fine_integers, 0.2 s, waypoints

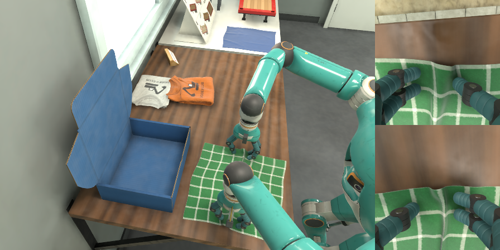R 495 -71 17, -2 0 -100, -99 13 2, 42, tips 0 -31 145, 12 27 146, -12 28 146. L 523 196 17, -3 0 -100, 99 -14 -3, 39, tips 0 27 145, 12 -29 146, -12 -28 147. Base. Camera 594 598 825, 11 -69 -72, -98 -17 1
49527,-7126,1700,20654,-23450,-217,4172,0,-3123,14514,1152,2739,14625,-1151,2781,14632,52288,19625,1719,-23579,-20457,434,3886,0,2749,14482,1152,-2856,14638,-1151,-2837,14666,0,0,0

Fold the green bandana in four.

49574,-7165,1442,20616,-23412,-284,653,0,-950,13897,1151,1157,14215,-1151,1200,14222,52294,19669,1320,-23501,-20409,496,3120,0,2183,14376,1152,-2282,14533,-1151,-2260,14561,11,-21,0
